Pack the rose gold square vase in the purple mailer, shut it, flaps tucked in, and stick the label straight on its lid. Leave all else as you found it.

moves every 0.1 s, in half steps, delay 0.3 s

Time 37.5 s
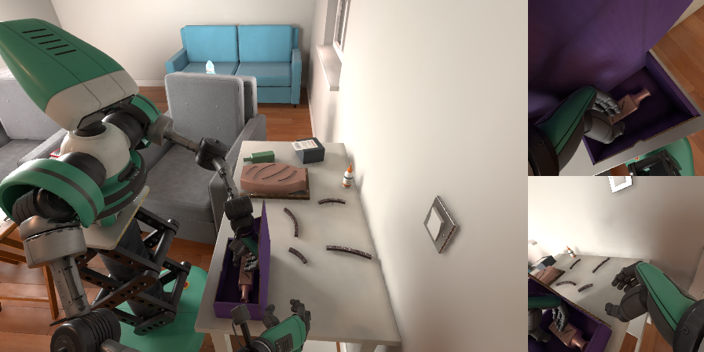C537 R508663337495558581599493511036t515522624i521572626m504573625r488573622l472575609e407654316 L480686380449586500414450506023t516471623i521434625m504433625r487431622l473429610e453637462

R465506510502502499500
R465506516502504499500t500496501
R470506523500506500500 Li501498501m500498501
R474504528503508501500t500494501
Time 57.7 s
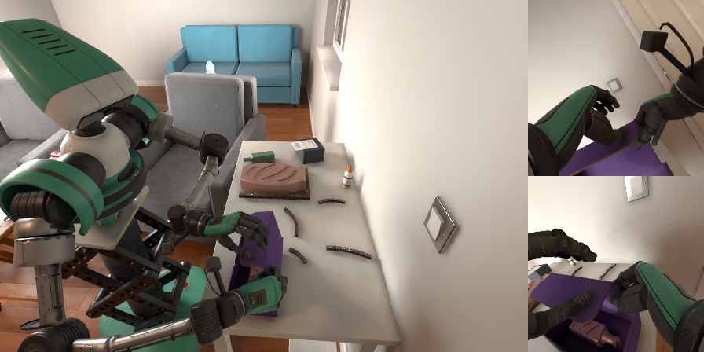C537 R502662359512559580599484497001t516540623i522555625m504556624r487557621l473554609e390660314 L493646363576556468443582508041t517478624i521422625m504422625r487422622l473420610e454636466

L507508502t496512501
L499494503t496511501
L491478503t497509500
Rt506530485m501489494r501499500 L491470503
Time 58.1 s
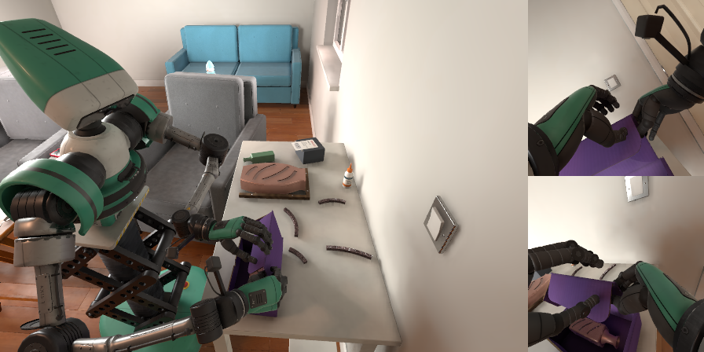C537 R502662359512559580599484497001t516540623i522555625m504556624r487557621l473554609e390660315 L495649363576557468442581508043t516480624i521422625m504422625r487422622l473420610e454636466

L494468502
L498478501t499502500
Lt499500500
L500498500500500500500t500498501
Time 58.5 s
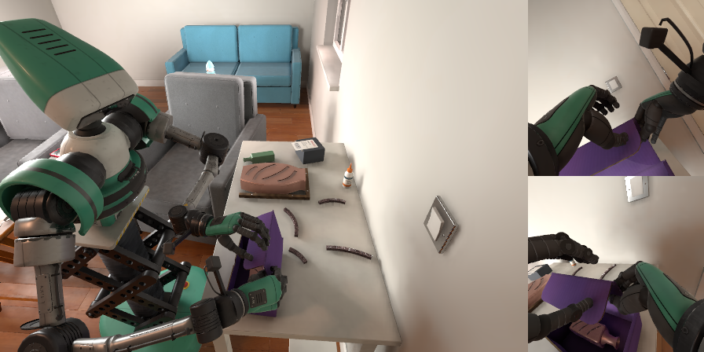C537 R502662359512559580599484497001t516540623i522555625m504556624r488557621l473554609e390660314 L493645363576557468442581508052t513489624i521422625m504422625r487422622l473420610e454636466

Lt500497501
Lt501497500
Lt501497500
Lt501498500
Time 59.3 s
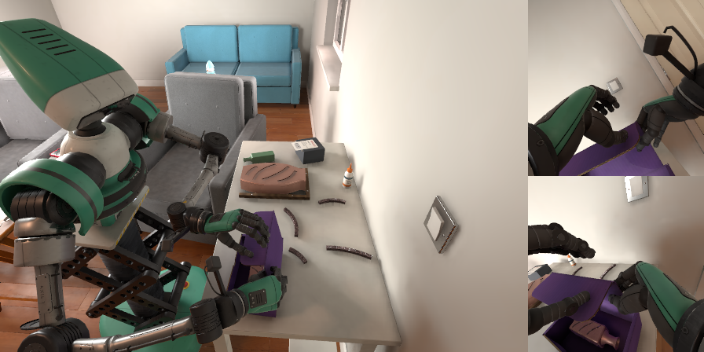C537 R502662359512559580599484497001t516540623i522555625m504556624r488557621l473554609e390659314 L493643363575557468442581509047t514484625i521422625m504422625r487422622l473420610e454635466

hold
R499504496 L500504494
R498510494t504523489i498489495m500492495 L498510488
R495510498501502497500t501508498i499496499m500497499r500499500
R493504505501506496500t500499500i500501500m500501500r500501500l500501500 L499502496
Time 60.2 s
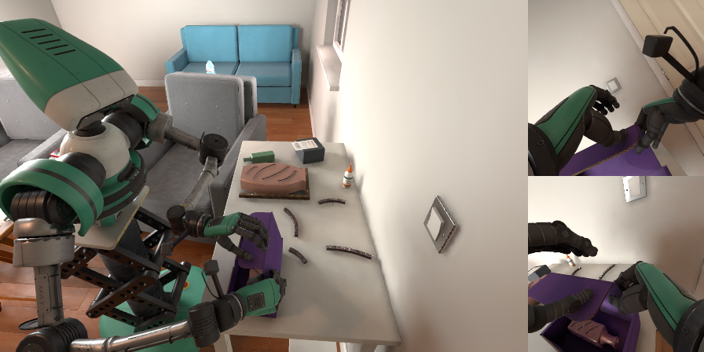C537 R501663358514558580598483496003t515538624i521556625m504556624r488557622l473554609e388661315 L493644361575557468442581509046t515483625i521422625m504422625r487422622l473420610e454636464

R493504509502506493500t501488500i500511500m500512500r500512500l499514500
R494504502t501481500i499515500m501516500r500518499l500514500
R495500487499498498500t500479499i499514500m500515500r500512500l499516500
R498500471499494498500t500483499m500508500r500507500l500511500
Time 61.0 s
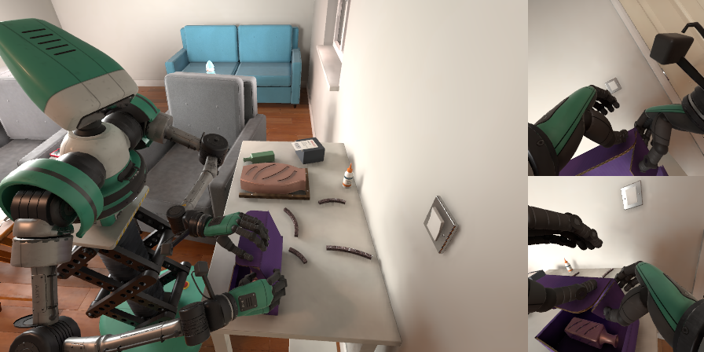C537 R499665359523556580596475490047t515514623i521575625m504577625r488577621l472576610e383663317 L493644361576557468442581509047t515484624i521422625m504422625r487422622l473420610e454636464

R513516464498488505500t500494500i500509500m500508500r500509500l501507500 Lt500501499
R526530483495476510500i500508500
R531536491494472513500
R532538493492472513500l500502500
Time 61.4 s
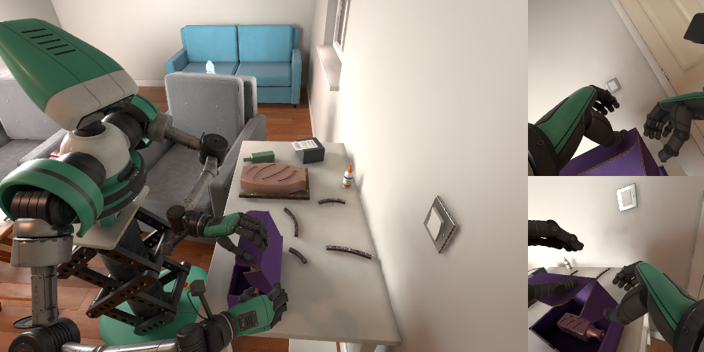C537 R499665349519557580597475495049t515514624i521577625m504578625r488578622l472580609e384662316 L493644361575557468442581509047t515484624i521422625m504422625r487422622l473420610e454636464

R528540496492470513500m500501500 Lt499501501
R527540499492470513500l500502500
R521542505491472511500
R513546514491472511500
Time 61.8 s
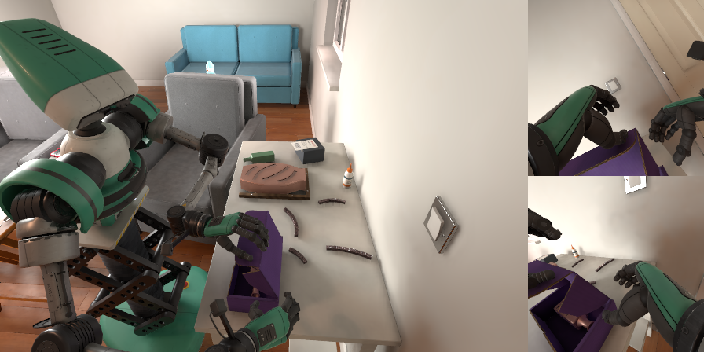C537 R504672345499561579598483514064t515508624i521586625m504586625r488586622l473587609e399658316 L493644361576557468442581509047t515484623i521422625m504422625r487422622l473420610e454636464

R506548523492472513500
R501544527494474513500
R500528519496484508500
R500510506496494501500
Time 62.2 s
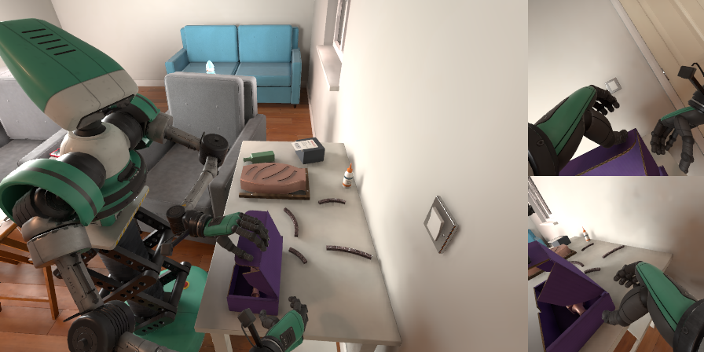C537 R507682346476564573593493536064t515507624i521586625m504586625r488587622l473589609e417653321 L493644361576557468442581509047t515484624i521422625m504422625r487422622l473420610e454636464

R500500500
hold
R499500503500500500500 L499498503
R489502517500496500500 L495490510500494500500
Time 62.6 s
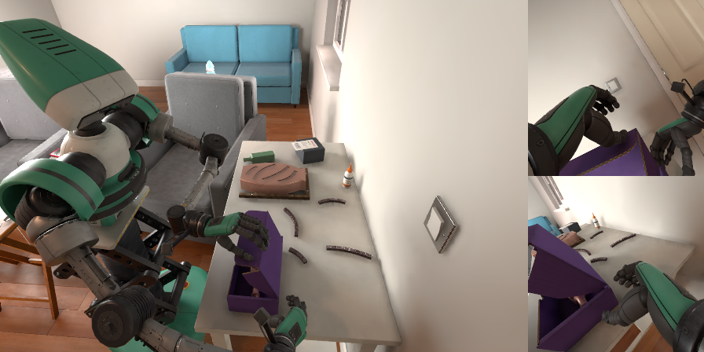C537 R507688349463564568588500548064t515507624i521586625m504586625r488587622l473589609e425650326 L493644361575557468442581508047t515484624i521422625m504422625r487422622l473420610e454636464

R480502528500494500500 L488484519500490500500e502492499
R476500521 L476488517t501499500
R480498509 L472496510
R488500502 L480506503
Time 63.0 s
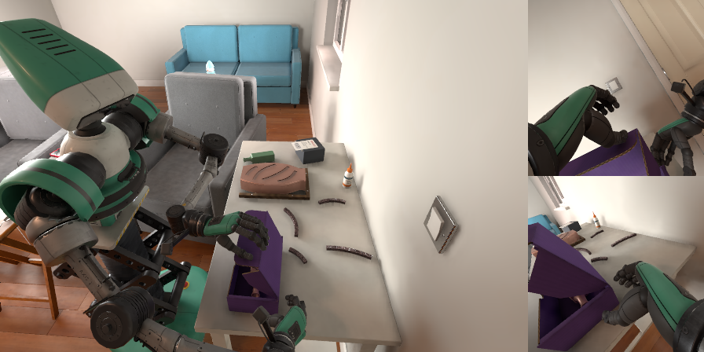C537 R506688351463564567587500549064t515507624i521586625m504586625r488587622l473589609e424651326 L492644362576557469442581508047t514484624i521422625m504422625r487422622l473420610e454636464

L489510500
L492518501
Ri500499500 L488524502
L485528501
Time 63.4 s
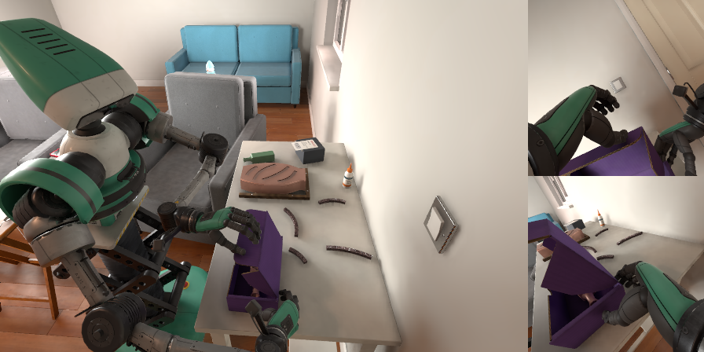C537 R502688353462565566587500550065t515507624i521587625m504586625r488587622l473589609e419654325 L488643365577557471442581506047t515484624i521422625m504422625r487422622l473420610e454635465

L487530500501498502500t499501500
L492534501e495510493
L494538500503498503500t499502500
L497542499504496505500t499503500e485526494
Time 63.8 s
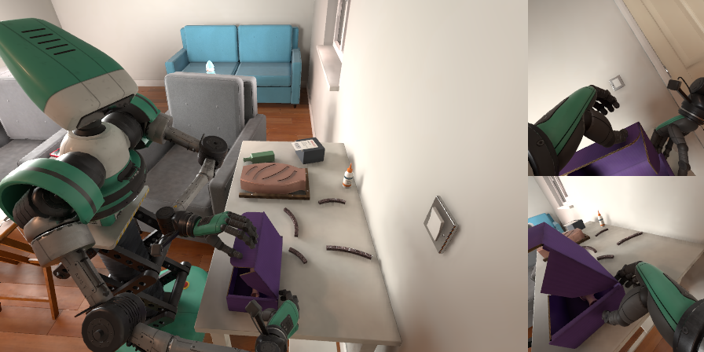C537 R502688353462564566587500550064t515507624i521587625m504586625r488587622l473589609e419654325 L485647365577557471442581506045t515482624i521422625m504422625r487422622l473420610e453638464

L500546500504496505500e477542495
L502548499505494507500t499504500e473546495
L504548499507492508500e470546492
Ri500498501 L506546498507492508500t499504501e470542492
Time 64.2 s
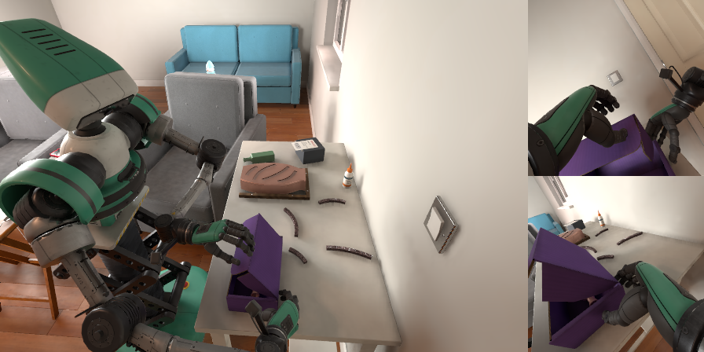C537 R502688353462564566587500550064t515507624i521587625m504586625r488587622l473589609e419654325 L483655365576560474440579506045t515482624i521422625m504422625r487422622l473420610e451642463

L504544501506494506500e470538493
Ri501494501 L506528500e482524496
Ri501492500 Lt500498500
Ri501491500 Lt500496500
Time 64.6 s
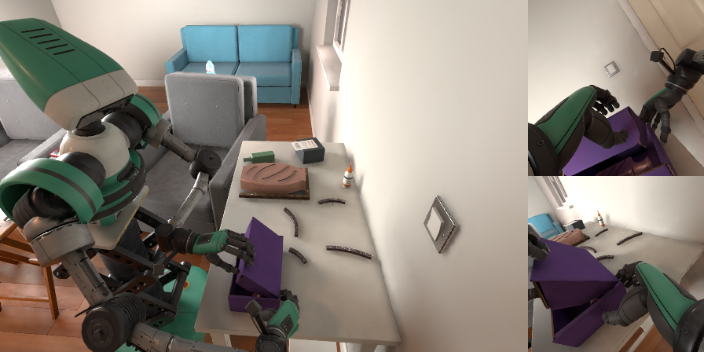C537 R502688353462565566587500550066t515507624i520590625m504586625r488587622l473589609e420654325 L483663365574564479435576506047t515484624i521422625m504422625r487422622l473420610e445651461

Ri501490500 Lt501495500
Ri502490500 L507504502500498500500t501493500
Ri502489500 L506514504503496503500t501492500
Ri502488500 L501526504505494507500
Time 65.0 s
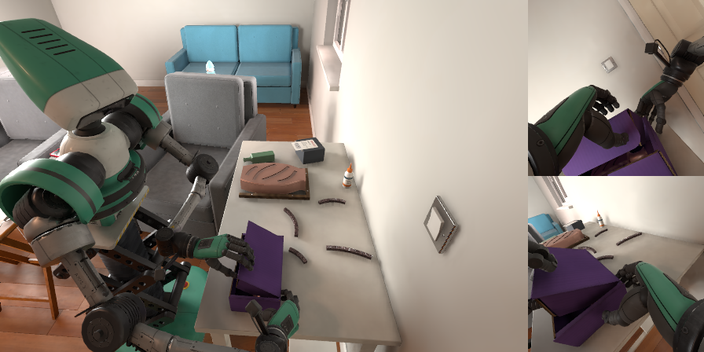C537 R503688353462565566587500550066t515507624i520591625m504586625r488587622l473589609e420654325 L483668365572567482433574507052t514489625i521422625m504422625r487422622l473420610e442654461

Ri501488500 L499530504508492510500t500493499
Ri501487500 L499528504509492514500t500494499
L503520509510494522500
Ri501487500 L508516516510496528500
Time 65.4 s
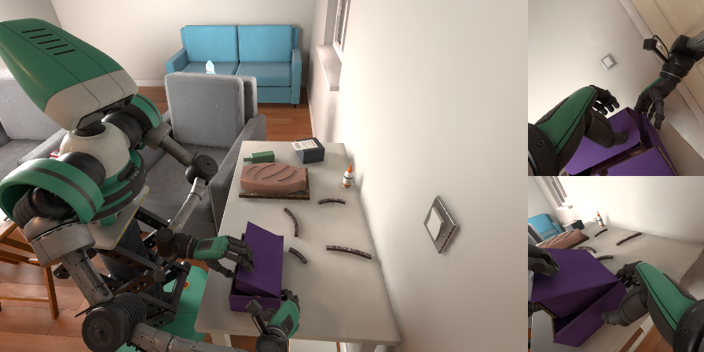C537 R503688353462565566587500549066t515507624i521590625m504586625r488587622l473589609e420654325 L482671365570570484430571507048t515486625i521422625m504422625r487422622l473420610e441655460

Ri500488500 L509510520509496531500t498497500e505496507
L508508518507496533500t497497500e512486504
Ri500492500 L506506513505498534500t497497500e519478500
L502504506505498532500t497497500e520476497
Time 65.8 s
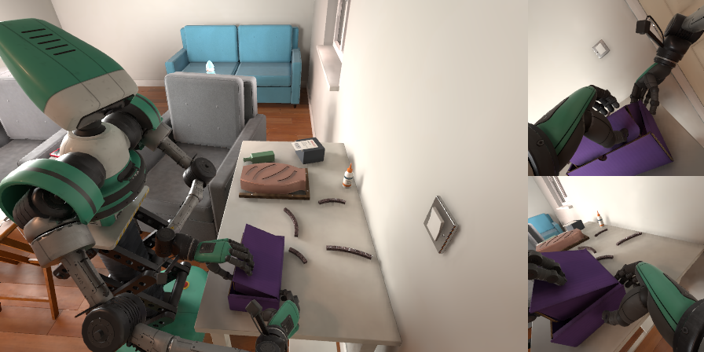C537 R503688353462564566587500550064t515507624i522586625m504586625r488587622l473589609e420654325 L481676367558581492419559508045t517482624i521422625m504422625r487422622l473420610e440656459

Ri500496500 L501504504503498520500i500501500m499503500
Ri500497500
Ri500498500 L503502503501500502500t501494499i500502500m499502499r500504500l500504500
Ri500499500 Lt502490499i499504500
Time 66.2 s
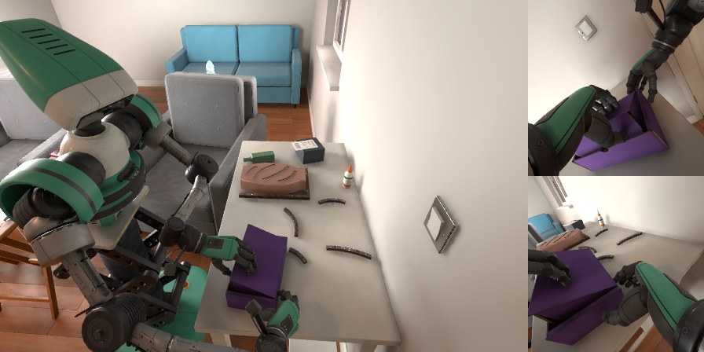C537 R502688353462564566587500550062t515507624i522581626m504586625r488587622l473589609e420654325 L481677369540592496409540509048t514484624i521422625m505420625r487422622l473420610e443653459

Ri499500500 L503502503499500503500
Ri499501500 L501504508502506512500t501491499r500501500e513488514
L498508513503512522500r500502500e524478526
Ri500501500 L497508516505514526500m501503500e525474529
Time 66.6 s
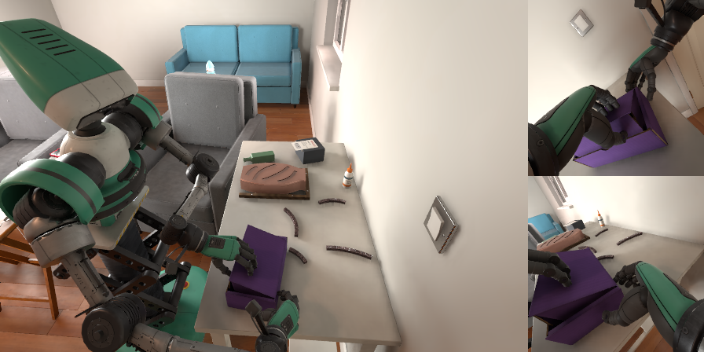C537 R502688353462564566587500550062t515507624i521582626m504586625r488587622l473589609e419654325 L480677369535594497407535509050t514485624i521422625m504420625r487424622l473422610e443652459

Ri500502500 L497510516505514528500t500494499e521474524
Ri500503500 L498510511504508530500t501494499i500504499m500503500r500502499l500502500e513482512
R500500500 L499512504505502532500i500504500e505492496
R502506493500512500500 L502514499507500532500t500498500r500501500l500502500e506486487
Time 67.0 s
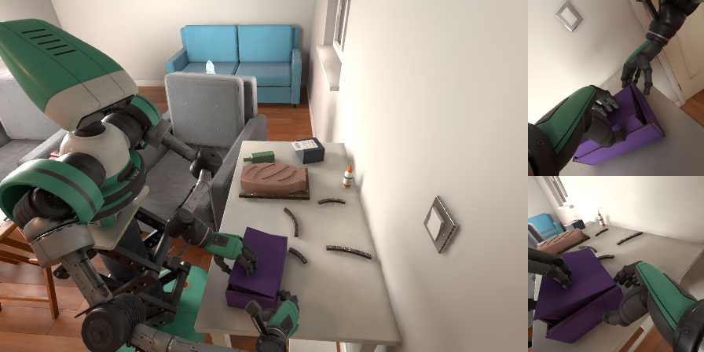C537 R502688353462564566587500550063t515507624i521583626m504586625r488587622l473589609e419654325 L479679371523597496404523517045t515481624i521422625m504421625r487425622l473424610e447649463

R502510487500522500500 L502514499507500527500t500502501i500501500r500496500l500495500e509478489
R500506489500518500500 L502508499504500518500t499508501i500498500m500499500r500495500e506484494
L498506501i500497500r500496500e504494499
Le500502500
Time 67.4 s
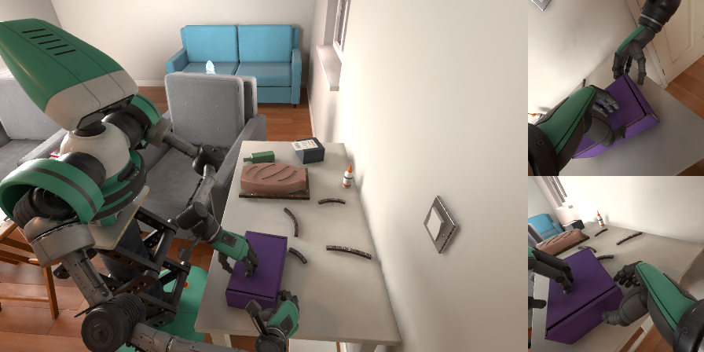C537 R503689353464564567588500547064t515507624i521586626m504586625r488587622l473589609e418654324 L478682373501600500402501521037t516476623i521425625m504423625r487427621l473426609e449645463

Li501498500
R501498496
R500482483 Li501498501
R501458468 L497506499
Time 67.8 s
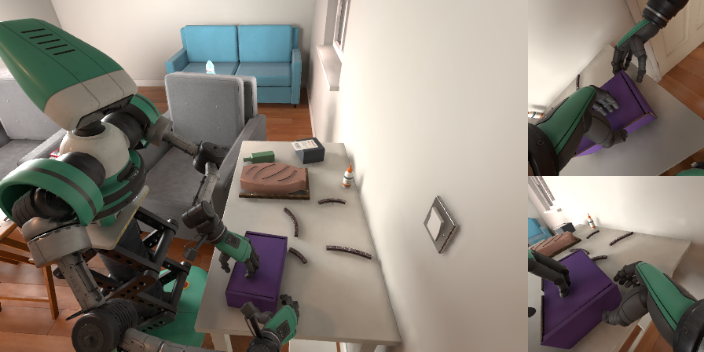C537 R503690352469565570592500540064t515507624i521586626m504586625r488587622l473589609e415656323 L478682373494600501402494521045t515483624i520423625m504422625r487423621l473421610e450643462

R493434460e491474469 L490506495m500500501
R481422462498502501500t500504501i500498500m500497500r500497500l500499500 L482508489i501497501e502492493
R470428474490506501500t500506501i500496500m500495500r500495500l500493500 L476508487e504486492
R467444490479512501500t500506500m500495500l500491500 L474508486i502500501e503488490
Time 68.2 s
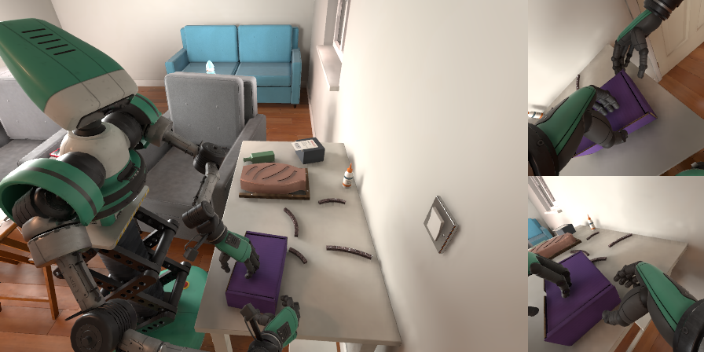C537 R503687350469564570591500540064t515507624i521586626m504586625r488587622l473589609e415654321 L478682373494600501402494521046t514484624i521423625m504422625r487422621l473420610e450643462

R470468506473516503500i500496500m500495500r500495500l500497500 L474508486i502502500e502492489
R476486517471518502500t500503500i500496500m500495500r500495500l500498500 L475502490i502504500e505488490
R479494520471518502500t500503500i500495500 L487474498i501506499e516464499
R478496522471516502500t500507499 L500440511t501497500i500502499m500504499r500503500l500501500e527436510
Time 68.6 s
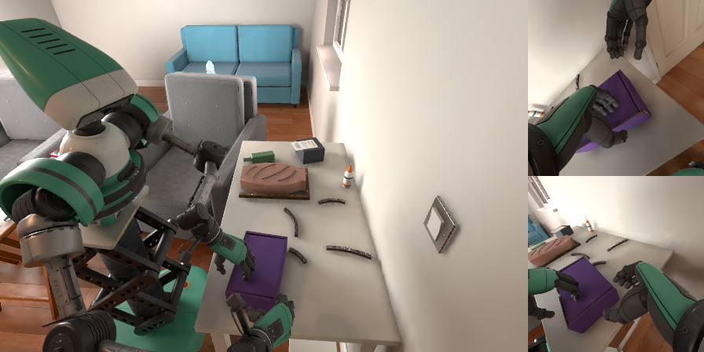C537 R497671343472570566593504536055t515512625i521583626m504582625r488582622l473582610e407650312 L474682371494600501402494520049t514484624i521418626m504422626r487422621l473420610e451641461

R478496522471516502500t500501500 L512424534501498496500t501492500i499504499m500509499r500508500l500507500e532420531
R479496524471518502500 L517434560500496494500t500489500i499509500m500510500r500510500l500510500e527438552
R477498525471518502500 L524460583501494491500t500496500i499511500m500504500r500505500e518470576
R479498524471516502500 L530480598500494487500t500497500i500504500m500503500r500504500e510492590
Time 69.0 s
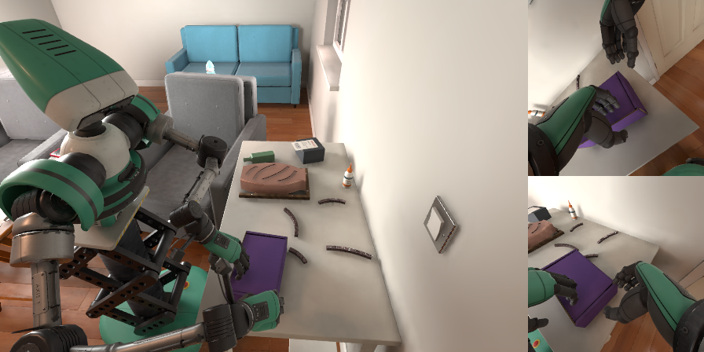C537 R493670346479583552597511521046t515517624i521578626m504577625r488578622l473580610e398646306 L472676370493600501402493521046t515484624i522422625m504423625r487423621l473421609e454633461

R480498522469516502500 L530492604499494485500t500498500i500504500m500502500e502496599
R480496522469518502500 L530494606501492485500t501493499
R478496522469518502500 L530494606502492487500t500499500i500501500
R479498524471518502500 L530496604502492487500t500494499i500503500m500502500
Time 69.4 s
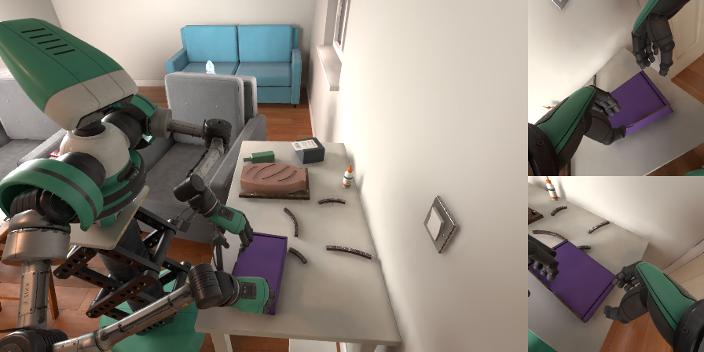C537 R488670351484592535599515506046t515516625i521577626m504577625r488578622l473580610e394641302 L477666386501600501402501517029t515476624i521432625m504431625r487432621l473430610e458625476

R481498524471516502500 L530496604501494485500t499501500i500501500m500501500e472490596
R482498521471516502500 L530496604501494485500m500499500
R488498513482510502500 L530494604502492487500t500503501i500499500m500499500
L530496604500492487500
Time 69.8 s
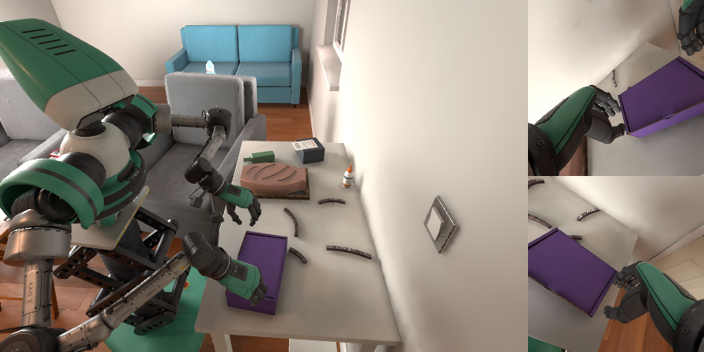C537 R484670354486598515598515488046t515516625i521577626m504577625r488578622l473580610e398641303 L484665409512599502401512512023t515471624i521433625m504434625r487433621l473430610e456624497

R500500500 L532494603499492485500
R500500500500500500500 L530494604501492485500
L530496604501492485500
L530496604501492485500
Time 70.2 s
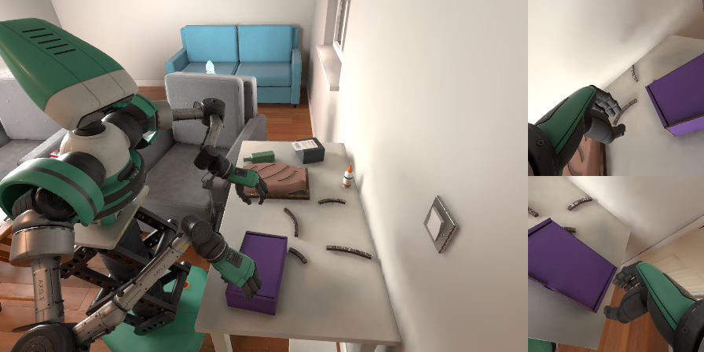C537 R481669357486599503597514479046t515516625i521577626m504577625r488578622l473580610e402642306 L490664431522597503403522507024t515473624i521434625m504434625r487433621l473430610e446622517

L530496604501492485500
L530496604499492485500
L530494604499492485500
L530494606501492485500
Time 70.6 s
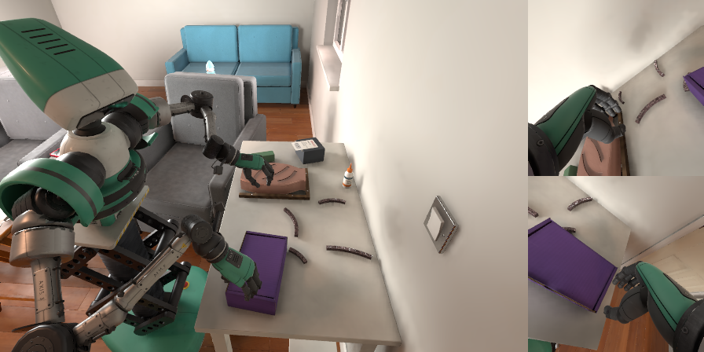C537 R482669357486599503597514479046t515516625i521577626m504577625r488578622l473580610e403642306 L497663454533594505406533501024t515473625i521434625m504434625r487433621l473430610e432621534

L530496606501492485500
L530496604499494485500
L532496603499494485500
L532496603501492485500
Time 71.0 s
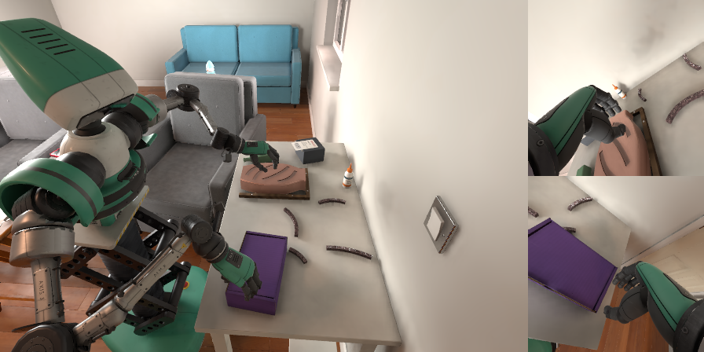C537 R482669357486599503597514479046t515516625i521577626m504577625r488578622l473580610e403642306 L503662473541591507409542497024t515473625i521434625m504434625r487433621l473430610e415617544

L530494604500492483500
R500500500 L530494604500492483500
L530494604501492485500
L530496604499492485500
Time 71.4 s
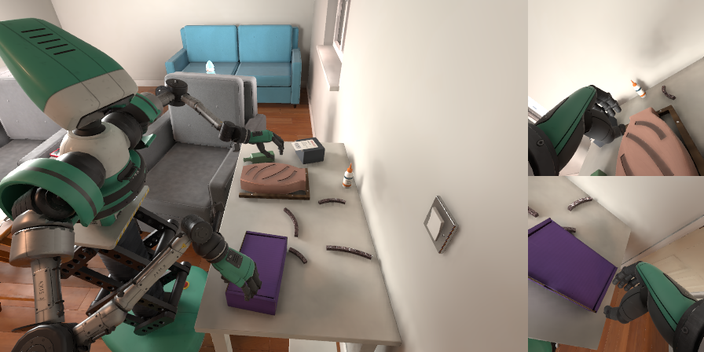C537 R481669357486599503597514479046t515516625i521577626m504577625r488578622l473580610e403642306 L510661496550586509414551493024t515473625i521434625m504434625r487433621l473430610e403614548

L532496603499492485500
L532496603501492485500
L530496604501492485500
L527496596501492485500
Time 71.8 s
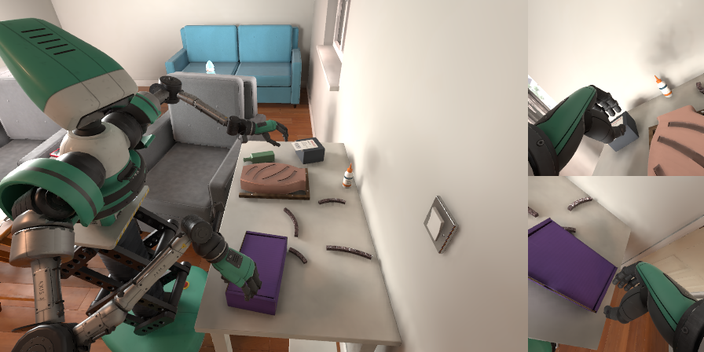C537 R481669357486599503597514479046t515516625i521577626m504577625r488578622l473580610e403642306 L518660521560579513422562487024t515473625i521434625m504434625r487433621l473430610e398611550

L517496560
L505498521
L500498500499500498500
hold
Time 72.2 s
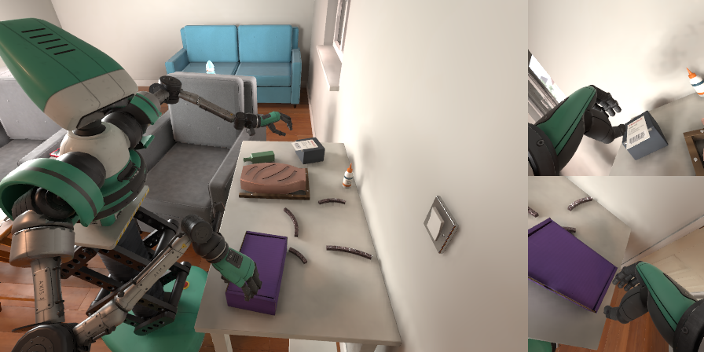C537 R482669357486599503597514479046t515516625i521577626m504577625r488578622l473580610e403642306 L525659543568572517430570484024t515473625i521434625m504434625r487433621l473430610e398612550

hold
R537502527501500510500t500498500i500503500m500503500r500503500l500502500 L508530499
R572504555505500520500t500493500i500507500m500507500r500507500l500507500 L517560500
R591506572506498523500 L522576501
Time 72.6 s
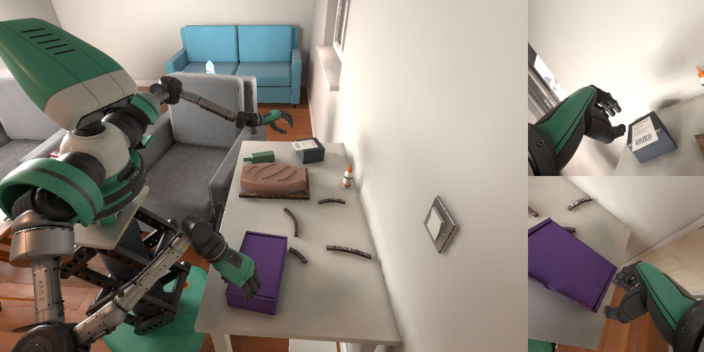C537 R481669357486599503597514479046t515516625i521577626m504577625r488578622l473580610e403642306 L526659546569571517431571483024t515473625i521434625m504434625r487433621l473430610e398612550

R590506570504500524500 L522574501
R588504569503500522500 L520570502
R580508565505500520500 L520564502
R555528549503500514500 L520544502
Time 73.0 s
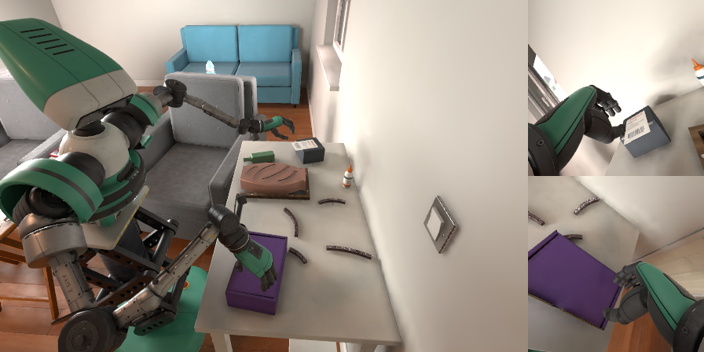C537 R493670366475597506594526480057t515511625i521583626m504583625r488583622l473586610e419647318 L528669546569571517431571483024t515473625i521434625m504434625r487433621l473430610e403616548

R527550529501500508500 L522520503
R500556513 L523504505
R481548507502500499500 L522500503t500496500i500502500m500503500r500502500l500503500
R472528505 L513498502t500494500i500504500m500505500r500505500l500505500
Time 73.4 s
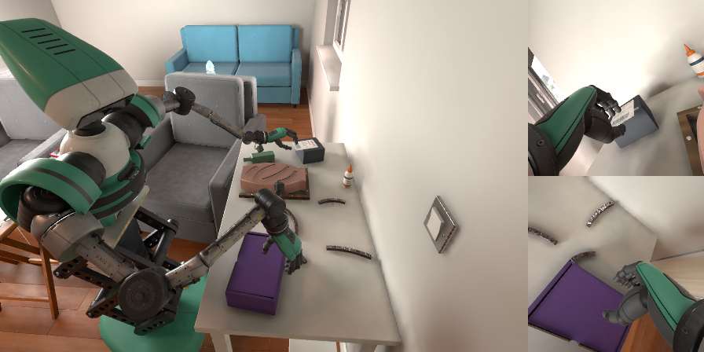C537 R508672379461592509590540481060t515510625i521584626m504584625r488584622l473587610e436643337 L532682546569571517431571483024t515473625i521434625m504434625r487433621l473430610e411623545

R467510507 Li500504500m500505500l500505500
R464500506 Lt500495500i500505500m500505500r500505500l500506500
R464500506 Lt500495500i500505500m500505500r500505500l500506500
R478500503i501499500 Lt500495500i500505500m500505500r500505500l500506500
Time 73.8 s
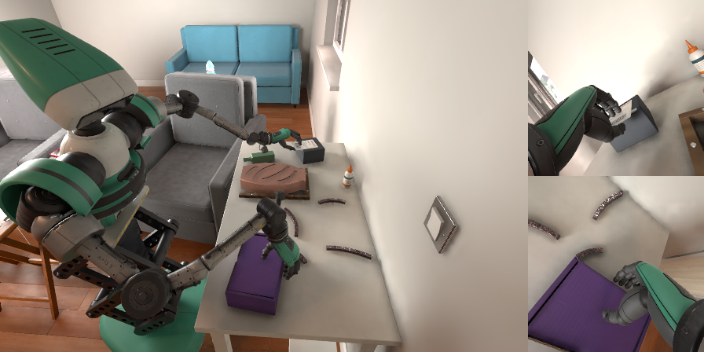C537 R506683382458591509589543481060t515510625i521584626m504584625r488584622l473587610e434648338 L537683547569571517431571483019t515470625i521436625m504436625r487436621l473433610e414625543

Lt500495500i500505500m500505500r500505500l500506500
R498500501 Lt500495500i500505500m500505500r500505500l500506500
Rm500499500 Lt500495500i500505500m500505500r500505500l500505500
L500500500500502500500t500497499i500502499m500501499r500505500l500504500
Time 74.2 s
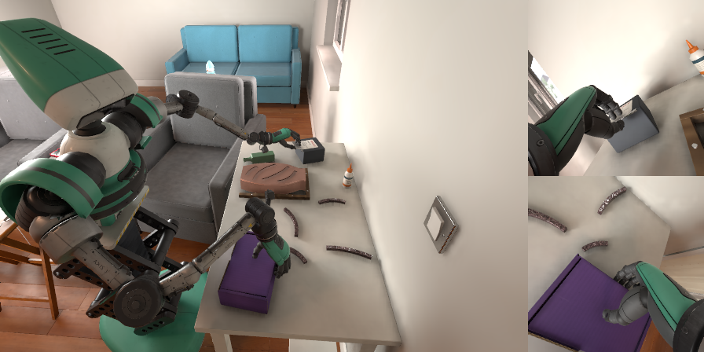C537 R500683383459591509589542481061t515509625i521585626m504585625r488584622l473587610e431650335 L537683547569571517431571483007t515464625i521442625m504442625r487442622l473440610e414625543

Lt501490496i499504498m500503498
Ri500498499 Lt502482493i499508497m501505497r501503499
R502496499m500499499 L500500500t502478491i499511496m501507497r501504498
R508484499 L501490502r501505498
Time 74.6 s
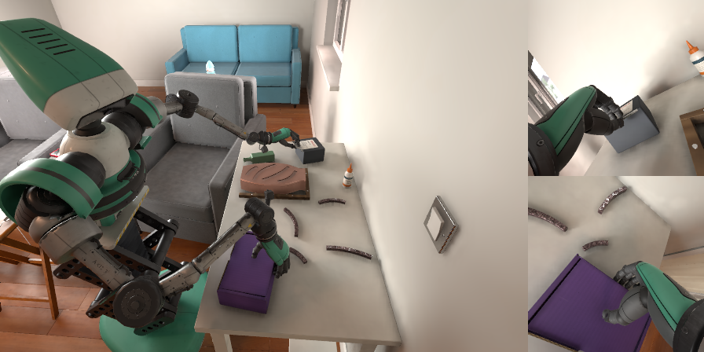C537 R500683383459591509589542481061t515509625i521585626m504585626r488584622l473587610e431650335 L537683547569571516431571483002t515461625i521445626m504445626r487447622l473447610e414625543

R513468495i499499500 L503476501m500507497l500501500
R507448489i499501501m500501501e512476492 L503466501i499511495
R495440485499500498500i500501501 L503466501t502483493m500507497
R494458489 L500478500
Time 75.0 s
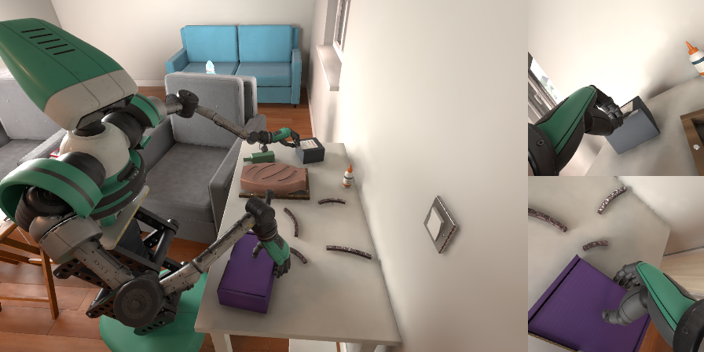C537 R500682383459591509589542481060t515509625i521583625m504584625r488584622l473587610e431649335 L537683547569570516431571484000t515458624i521446625m504445626r487447622l473448610e414625543

Lt502491497i499509497m500504498e494508500
L502500499r500499500e491520499
R500500500 Le491522499
Lt502490496i500509496m501503498e491522499
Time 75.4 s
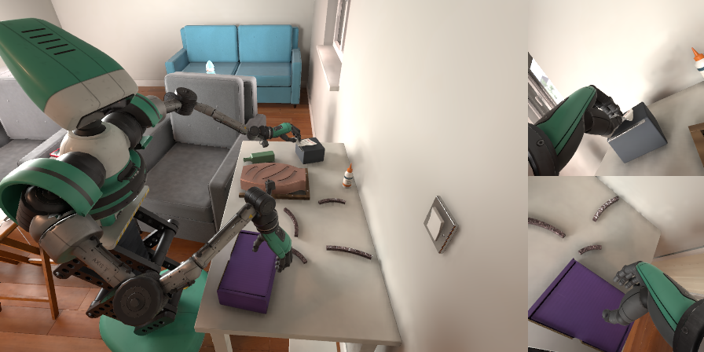C537 R501672381460591509589541481060t515509625i521584626m504585626r488584622l473587610e433645334 L538676548569571516431571484000t515455623i521446625m504447625r488452621l473449610e413623544

Le489524498
Le488526496
L499500498e490526495
Le492526494
